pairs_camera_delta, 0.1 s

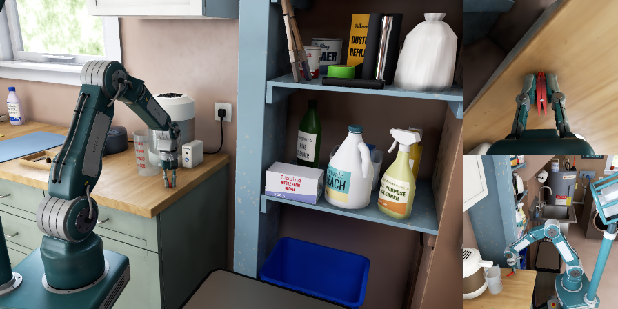R -227 109 1340, 0 97 26, -92 10 -38, 12. Base. Camera 1459, 2 -95 -33

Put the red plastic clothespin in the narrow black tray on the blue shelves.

position x=+2 y=-16 z=-6 grip=-12 | base forward=+0 left=+0 turn_left=+0.0
